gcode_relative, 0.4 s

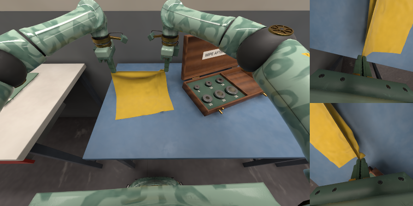R 626 -79 130, -1 1 -100, 96 -28 -1, 2. L 623 188 132, 0 -1 -100, -100 0 0, 2. Base. Camera 170 -3 443, 60 -2 -80, -4 -100 0

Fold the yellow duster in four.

T1 G91 G1 X-6.8 Y1.1 Z1.4 A0.0 B0.0 C0.0 S0.0
T2 G91 G1 X-15.2 Y1.4 Z1.7 A0.0 B0.0 C0.0 S0.0
